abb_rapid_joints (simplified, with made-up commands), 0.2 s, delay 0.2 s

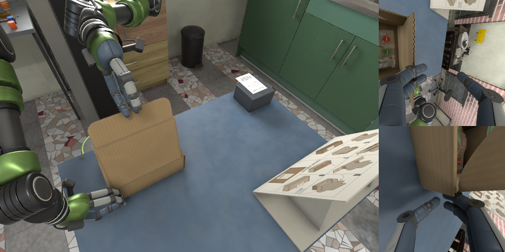R joints 4 22 49 13 -70 -97, 574 -119 47, 3 79 -61, -2 61 79, 4, tips 0 -11 145, 12 10 146, -12 10 146. L joints -46 -6 115 -73 -52 -115, 526 -7 323, 75 4 -66, 66 4 75, 58, tips 0 38 146, 12 -37 147, -12 -37 147. Torso joints 759. Base. Camera 852 -83 640, -53 36 -77, 53 85 3
T_ROB_R: MoveAbsJ [3.6,21.9,49.0,13.1,-70.0,-97.3], v10, fine, tool0;
T_ROB_R: g_MoveTo 4.4;
T_ROB_R: Set_thumb [0.0,-11.3,145.2];
T_ROB_R: Set_index [11.5,10.3,146.4];
T_ROB_R: Set_middle [-11.5,10.0,146.3];
T_ROB_L: MoveAbsJ [-46.1,-6.4,114.9,-73.3,-52.2,-114.7], v10, fine, tool0;
T_ROB_L: g_MoveTo 57.9;
T_ROB_L: Set_thumb [0.0,38.2,145.7];
T_ROB_L: Set_index [11.5,-36.7,146.6];
T_ROB_L: Set_middle [-11.5,-36.8,146.8];
Set_torso [759.2];
Set_base [0.0,0.0,0.0];

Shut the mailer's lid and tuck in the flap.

T_ROB_R: MoveAbsJ [3.6,22.1,48.7,13.1,-69.9,-97.3], v10, fine, tool0;
T_ROB_R: g_MoveTo 4.5;
T_ROB_R: Set_thumb [0.0,-11.9,145.2];
T_ROB_R: Set_index [11.5,10.9,146.7];
T_ROB_R: Set_middle [-11.5,9.5,146.3];
T_ROB_L: MoveAbsJ [-45.9,-6.4,113.8,-74.7,-51.7,-113.0], v30, fine, tool0;
T_ROB_L: g_MoveTo 63.3;
T_ROB_L: Set_thumb [0.0,38.4,145.6];
T_ROB_L: Set_index [11.5,-43.8,146.7];
T_ROB_L: Set_middle [-11.5,-41.0,147.1];
